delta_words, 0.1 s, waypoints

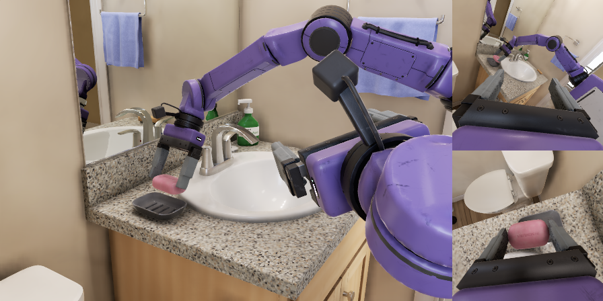R -132 384 933, -33 86 -40, -76 1 65, 83. L 108 134 434, -9 9 99, 94 -32 12, 94. Camera 477, 0 32 95, 100 -1 0

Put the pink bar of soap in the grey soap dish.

R left 26 down 30 away 12 ccw 4 tipleft 1 close 10 L right 0 tipaway 0
